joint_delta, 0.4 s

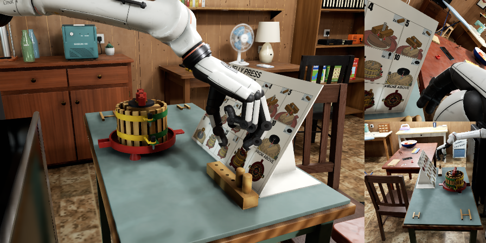R joints 34 46 55 -19 47 -2, 758 -464 162, 3 -3 -100, 76 -65 4, 33, tips 21 39 177, 34 93 178, 9 94 178, -14 57 94, -31 56 84. Torso joints 400. Base. Camera 354 -974 414, 44 84 -31, 89 -46 0

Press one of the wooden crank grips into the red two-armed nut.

R528565426568495400501t499500500i501500500m500501500r500500500l500500500 B500500500
